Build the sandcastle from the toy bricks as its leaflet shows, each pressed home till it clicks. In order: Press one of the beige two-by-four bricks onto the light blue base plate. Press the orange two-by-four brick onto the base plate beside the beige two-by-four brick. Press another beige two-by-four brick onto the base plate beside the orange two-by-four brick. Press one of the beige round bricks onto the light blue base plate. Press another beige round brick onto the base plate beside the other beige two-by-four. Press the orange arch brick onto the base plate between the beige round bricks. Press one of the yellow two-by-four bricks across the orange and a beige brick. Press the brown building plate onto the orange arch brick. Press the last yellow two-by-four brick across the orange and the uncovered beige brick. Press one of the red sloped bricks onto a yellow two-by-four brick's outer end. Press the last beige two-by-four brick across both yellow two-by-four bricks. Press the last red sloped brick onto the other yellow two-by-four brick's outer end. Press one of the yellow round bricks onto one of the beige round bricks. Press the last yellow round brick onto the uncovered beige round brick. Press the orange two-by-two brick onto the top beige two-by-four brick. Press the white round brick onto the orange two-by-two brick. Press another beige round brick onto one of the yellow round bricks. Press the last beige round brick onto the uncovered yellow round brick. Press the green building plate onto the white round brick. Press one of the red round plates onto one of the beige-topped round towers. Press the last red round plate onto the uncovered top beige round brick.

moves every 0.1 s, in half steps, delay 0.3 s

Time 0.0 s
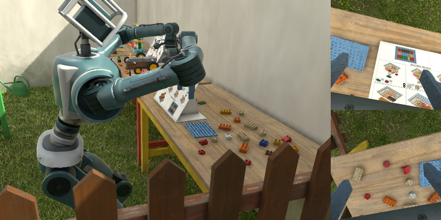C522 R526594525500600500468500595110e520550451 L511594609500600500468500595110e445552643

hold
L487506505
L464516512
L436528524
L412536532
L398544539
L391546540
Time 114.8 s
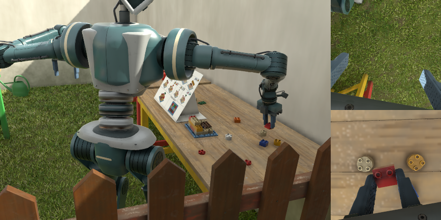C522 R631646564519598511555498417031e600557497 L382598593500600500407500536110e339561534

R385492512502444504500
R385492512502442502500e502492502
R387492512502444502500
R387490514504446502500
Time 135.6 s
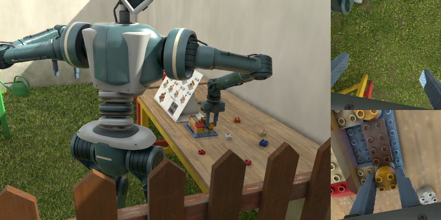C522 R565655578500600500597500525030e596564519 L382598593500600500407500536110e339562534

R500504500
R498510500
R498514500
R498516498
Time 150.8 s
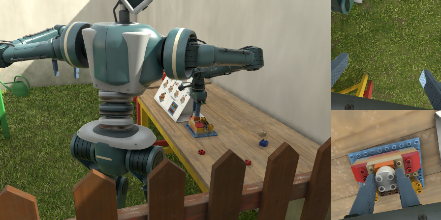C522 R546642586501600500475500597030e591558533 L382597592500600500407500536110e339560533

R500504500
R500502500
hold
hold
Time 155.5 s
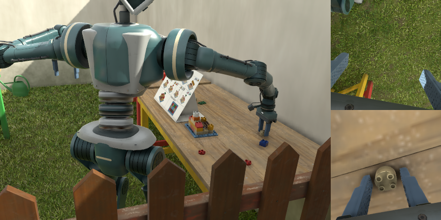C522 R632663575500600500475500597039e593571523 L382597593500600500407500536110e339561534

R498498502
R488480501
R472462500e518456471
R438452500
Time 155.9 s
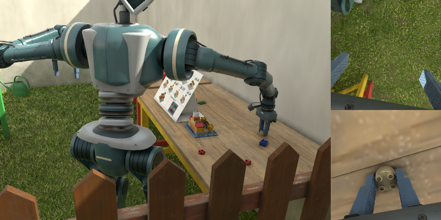C522 R632663575500600500475500597030e593571523 L382598593500600500407500536110e339561534

R404456501500500502500
R384464502
R375472503
R371478503
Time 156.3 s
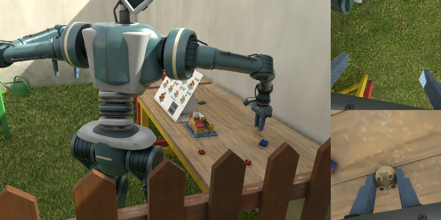C522 R623655576501600500475500597030e596563518 L382597593500600500407500536110e339560534

R371480503
R371482503500502502500
R373488503
R390494502e494496532
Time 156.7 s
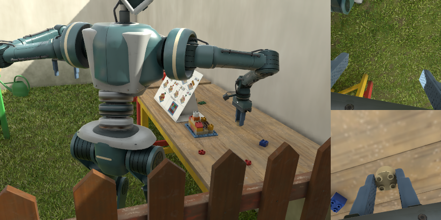C522 R597649577501600500474500597030e598558511 L382598593500600500407500536110e339560534

R406500502
R434510501498500502500
R458518501
R478514500500500502500
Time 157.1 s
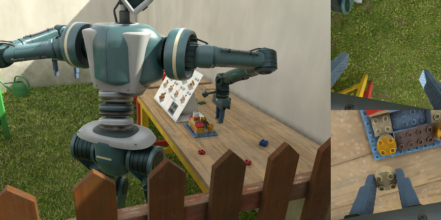C522 R573647578501600500475500597030e598557515 L382598593500600500407500536110e339560534

hold
hold
hold
hold
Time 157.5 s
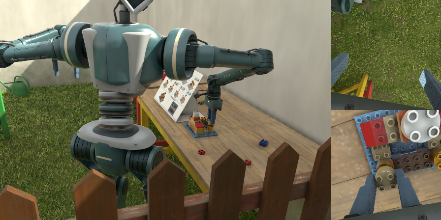C522 R565650578500600500475500597030e596559520 L382598593500600500407500536110e339560534

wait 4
R500502498
R500504498
R500506498
R500510500
R500512500
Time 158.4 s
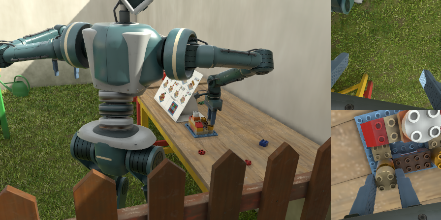C522 R565650578500600500475500597030e596559520 L382598593500600500407500536110e339560534

R500514500
R498520498
R498522498
hold
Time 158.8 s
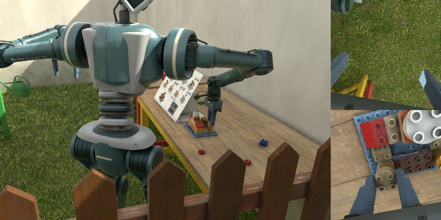C522 R565651578500600500475500597030e596559520 L382597592500600500407500536110e339560534

hold
R500510498
R500504498
R500502500
hold
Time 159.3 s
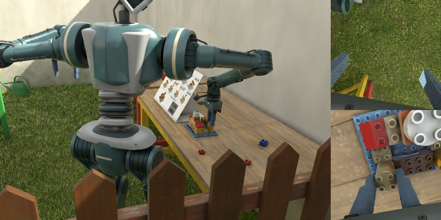C522 R565652578500600500475500597030e596560521 L382598592500600500407500536110e339560533

hold
R500502500500498500513
hold
hold
hold
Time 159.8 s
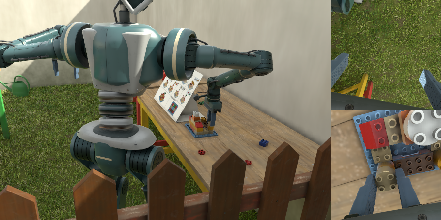C522 R565652578500600500475500597030e596560521 L382597592500600500407500536110e339560534

R500482500
R500454500
R502434500500502500540
R502428500500504500540
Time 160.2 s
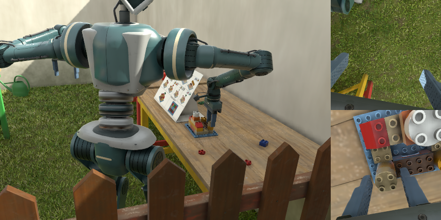C522 R565652578500600500474500597043e596560521 L382597593500600500407500536110e339560534

R504436506500518500540
R507446517502540502540
R512456525502562504540e500484502
R518462531502576504537e500482506
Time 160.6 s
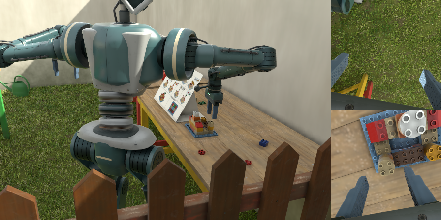C522 R565639578500600500477500597060e598555517 L382597593500600500407500536110e339560534

R520468535502584504500
R520472535502586504500
R520474533502588506500
R520476533501588508500
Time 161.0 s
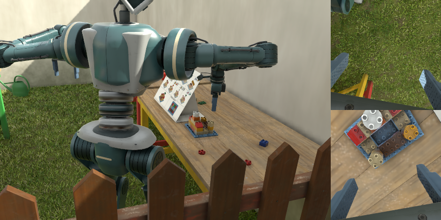C522 R568629583498600502523498597096e598552517 L382598592500600500407500536110e339560534

R518480531501588508500
R518480533499588508500
R516480531499588508500e497492514
R518482531499588508500e497490514
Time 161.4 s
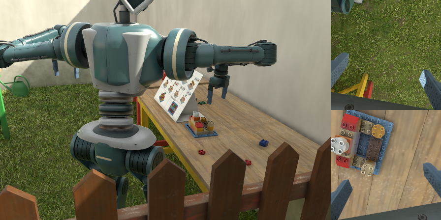C522 R572624590496600506577499564110e597551518 L382597593500600500407500536110e339561534

R518482531499588510500e497492512
R518482531499590512500e495496512
R516482531499590512500e497498512
R516484529499588512500e495496514
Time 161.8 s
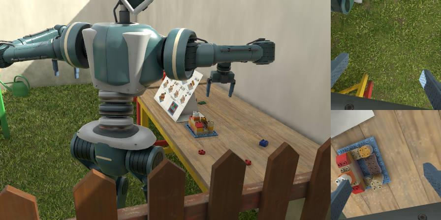C522 R576620597495600508600505505110e597550521 L382597593500600500407500536110e339560534

R516484531497588512500
R518484531497588514500
R518484531497588514500
R518484531497586516500
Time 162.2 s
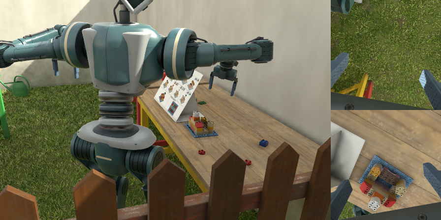C522 R579617603493599512586512450110e596549524 L382597593500600500407500536110e339560534

R518484533497586516500
R520484533495588516500
R520484535495588518500
R520482535495588518500e488492523
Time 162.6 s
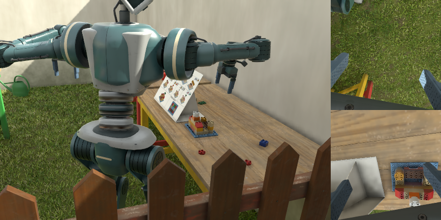C522 R583613610491598515531517406110e594548527 L382598593500600500407500536110e339560533

R521484538495586518500e486488529 Le500504500
R523482542495584518500
R525484544495578518500
R523488542495570516500
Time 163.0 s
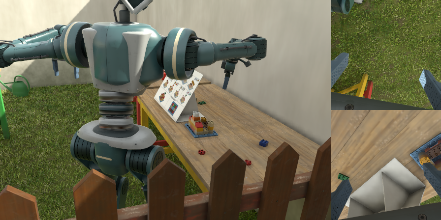C522 R587609617489598518467513407110e592548532 L382597593500600500407500536110e339560533

R520498535497556512500
R514506527497540510500
R509508515500524506500
R504506506500510502500
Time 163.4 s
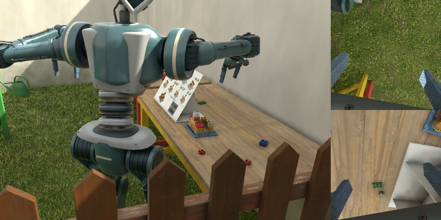C522 R592607626488597520422503438110e588547540 L382597593500600500407500536110e339561534

R502502500
hold
hold
B501501500
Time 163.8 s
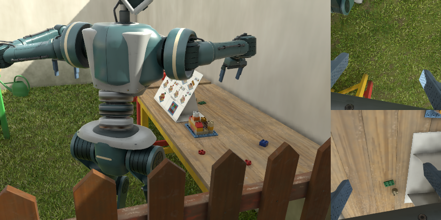C522 R593608629487597522413500450110e586548543 L382597593500600500407500536110e339561534

B505504500
B510508500
B515513500
B520517500
B525521500
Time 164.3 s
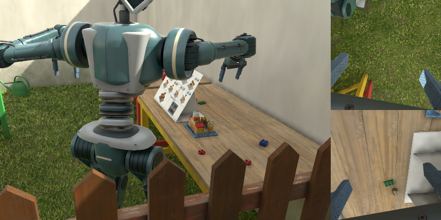C522 R593608630487597522414500450110e585548544 L382597594500600500407500536110e339561534

B530524500
B534527500
B537530500
B540533500
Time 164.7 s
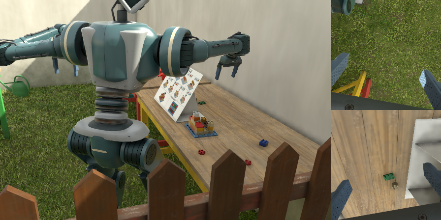C522 R590608639487597522414500450110e582548554 L379597603500600500407500536110e335561544

B543536500
B545538499
B546538499
B547539500
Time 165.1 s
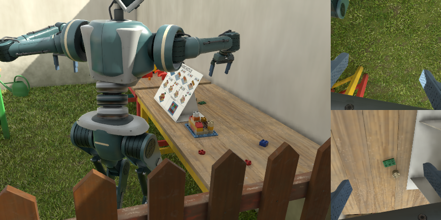C522 R584608658487597522414500450110e576548573 L372597622500600500407500536110e329561563

B547539500
B547539500
B546538500
B546538500
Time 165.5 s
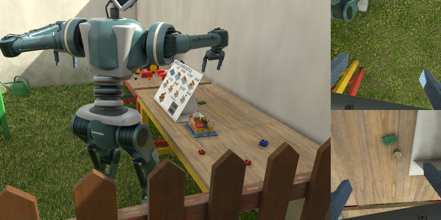C522 R575608685487597522414500450110e568548597 L363597649500600500407500536110e321561587

B544536500
B541534500
B537531500
B534529500
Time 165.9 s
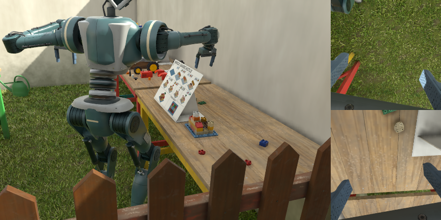C522 R567608709488597522414500450110e560548621 L355598673500600500407500536110e313561611

B530525500
B526522500
B522517500
B516513500
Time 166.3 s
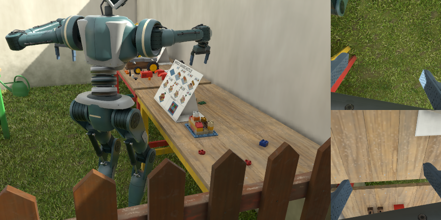C522 R561608726488597521414500450110e553548641 L350598690500600500407500536110e306561631

B511509500
B506505499
hold
hold
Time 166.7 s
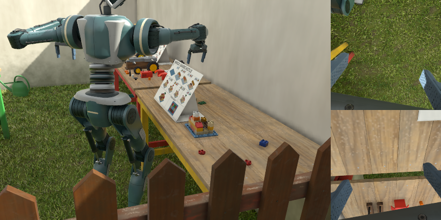C522 R557608738488597521414500450110e549548652 L346598703500600500407500536110e302561643

hold
hold
hold
hold
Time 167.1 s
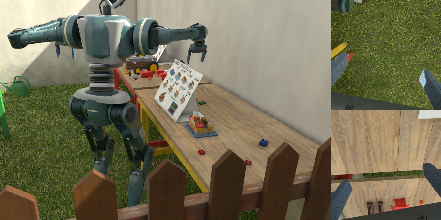C522 R557608739488597522413500450110e549548654 L345597704500600500407500536110e302561645

hold
R499502482498498500460
R498512464496498498460
R500544442494496496460
R499578426490494493460
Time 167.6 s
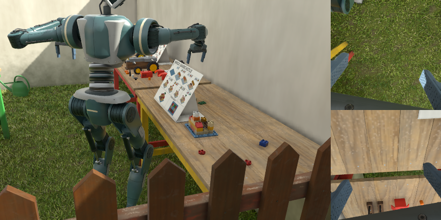C522 R557608739488597522413500450110e549548654 L345597704500600500407500536110e302561645

R500602416487490491465
R500606414487488491500
R500612410485488491500
R500610412485490491500
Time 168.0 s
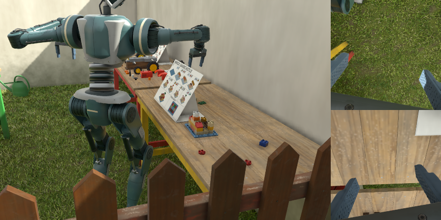C522 R557617728490598517415501447082e554550645 L345598704500600500407500536110e302561645

R499600424489492491500
R500590434490492493500
R501572454492494495500
R500552474
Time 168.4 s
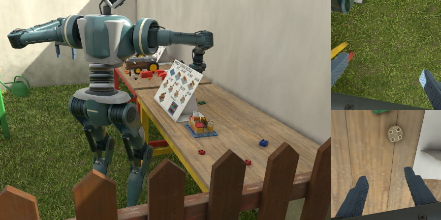C522 R557639710496600506420500441056e557556637 L345597704500600500407500536110e302561645

R499528490
hold
R500500500
hold
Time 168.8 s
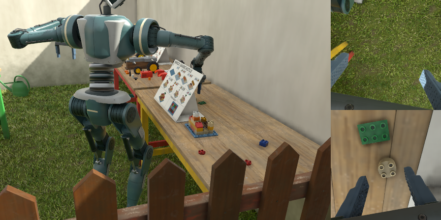C522 R557654700500600501422500437056e558562635 L345597704500600500407500536110e302561645

R500500500498496500494
R500500500500480500500e499494508
R500500502500460500500
R500500502500438498500
R500500502500422498500
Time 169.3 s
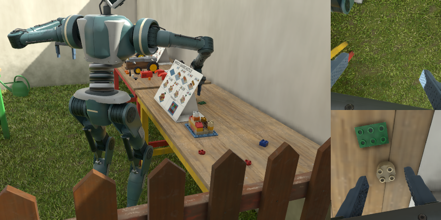C522 R557656699500600500423500437056e557562635 L345598704500600500407500536110e302561645

R500502500500412500500
R500502500500408500500
R500502500500408498500
R498502502502408498500
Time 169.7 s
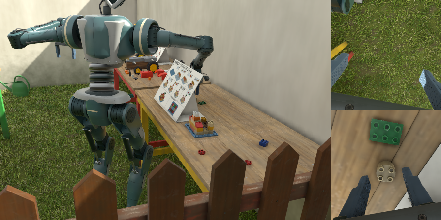C522 R557656699500600500454500411050e557562636 L345597704500600500407500536110e302561645

R498502502502414500500
R500502500500422500500e500496504
R502504500500438500500
R500510502500456500500
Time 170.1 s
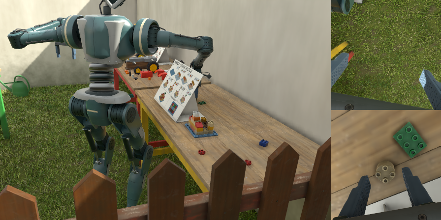C522 R556657699500600500519500402050e557562636 L345597704500600500407500536110e302561645

R500526500500478500500
R500538500
R500528500
hold
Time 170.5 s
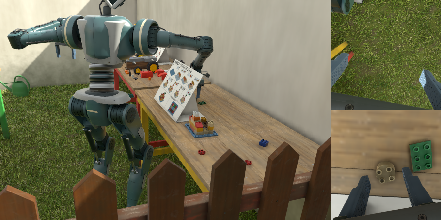C522 R557658700500600500560500420050e557563636 L345598704500600500407500536110e302561645

hold
hold
R500500500
R500500500500500500460
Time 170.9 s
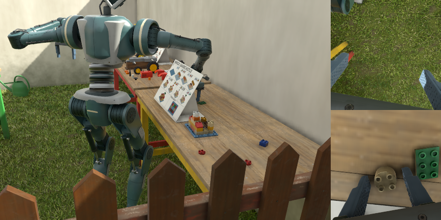C522 R556663700500600500563500422050e556565638 L345597704500600500407500536110e302561645

R500500500500500500460
R500500500500500500460
R500500500500500500461
hold
hold
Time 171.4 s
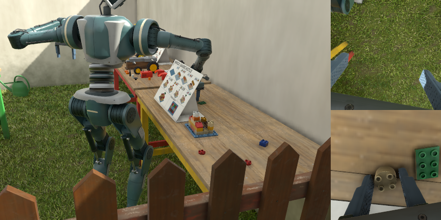C522 R556663700500600500563500422039e556565638 L345598704500600500407500536110e302561645

R502488496500502500500
R505466488500508500500
R516454463500516500500
R531458430500526500500
R540472406500536500500
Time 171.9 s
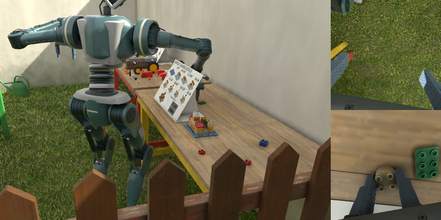C522 R556662699500600500563500422030e556565637 L345598704500600500407500536110e302561645

R545482397500542500500
R547490395498546502500
R545492397498550502500
R545494399500552500500
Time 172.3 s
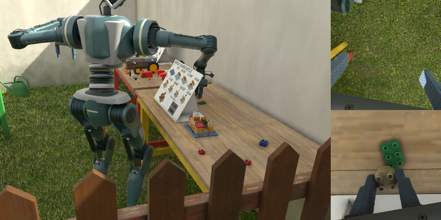C522 R562654687500600501548500412030e561559623 L345598704500600500407500536110e302561645

R545494399500554500500
R545494401500554500500
R542494403498554502500
R544494403498556500500
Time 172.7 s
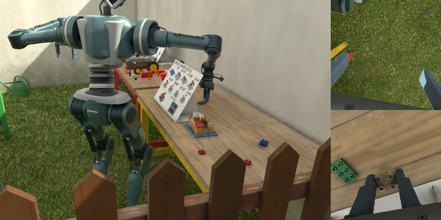C522 R572652665500600500514500401030e562556602 L345598704500600500407500536110e302561645

R544494403500556500500
R544494403500556500500
R544494403500554500500
R536494402498554500500
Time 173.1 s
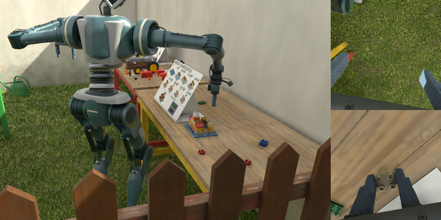C522 R581651644500600500474500403030e559553586 L345598704500600500407500536110e302561645

R525492399498552500500
R498490408500550500500e464486436
R461486425500546500500e453488429
R423486447500544502500e450480435
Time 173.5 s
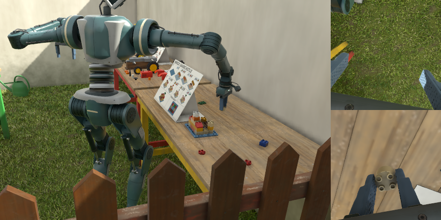C522 R589649623500600500438500422030e554550573 L345598704500600500407500536110e302561645

R398486465500544502500e448474438
R393490479500542502500
R399500485500534502500
R421512489500526502500
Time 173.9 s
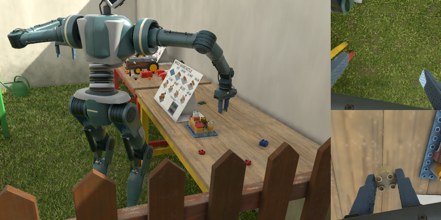C522 R582647606500600500415500448030e545546560 L345598704500600500407500536110e302561645

R448524493500518502500
R474524496500510502500
R490514499
hold
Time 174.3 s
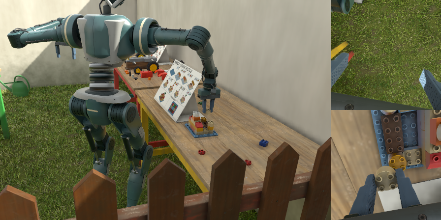C522 R562647603500600499404500471030e538542552 L345598704500600500407500536110e302560645

hold
hold
hold
hold
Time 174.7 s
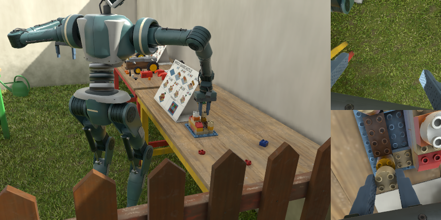C522 R558650602500600499403500475030e538542553 L345598704500600500407500536110e302560645

hold
R500500498
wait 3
R500500496
R501500492
R501500490500498500500
R501500492
R500502494
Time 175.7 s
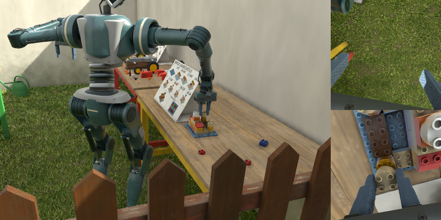C522 R559650602500600499403500475030e538542553 L345598704500600500407500536110e302560645

hold
hold
hold
hold
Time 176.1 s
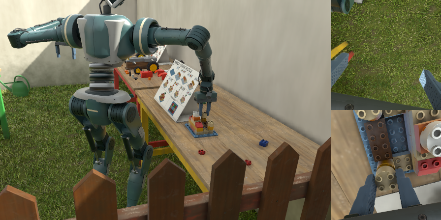C522 R559650600500600499403500474030e537542552 L345598704500600500407500536110e302560645

R500502500
R500506500e498508498
R500510500
R500512498
R498514500
R498520500
